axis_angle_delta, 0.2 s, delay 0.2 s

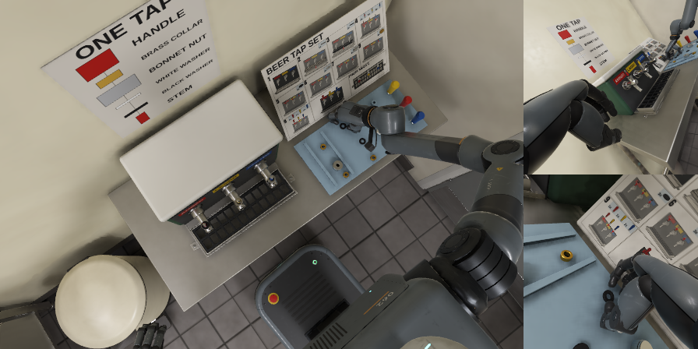R 465 -429 807, 0 0 -100, 96 27 0, 13, tips 17 26 108, 26 67 109, 6 44 75, -13 40 66. L 330 371 977, 37 -39 -84, -60 59 -54, 22, tips 17 -27 123, 25 -66 124, 6 -66 125, -14 -66 121. Base. Camera 316 44 2107, 15 -13 -98, -65 -76 0

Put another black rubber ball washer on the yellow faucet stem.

right position: 0.0 0.0 0.0; rotation: -0.76 0.36 -0.54 0.1; gripper: 0.5; thumb: 0.0 0.5 0.0; index: 0.0 -0.8 0.0; middle: 0.0 0.0 0.0; ring: 0.0 0.0 0.0
left position: 0.0 0.0 0.0; gripper: 2.2; thumb: 0.0 0.1 0.0; index: 0.0 0.0 0.0; middle: 0.0 0.0 0.0; ring: 0.0 0.0 0.0
base: 0.0 0.0 0.0
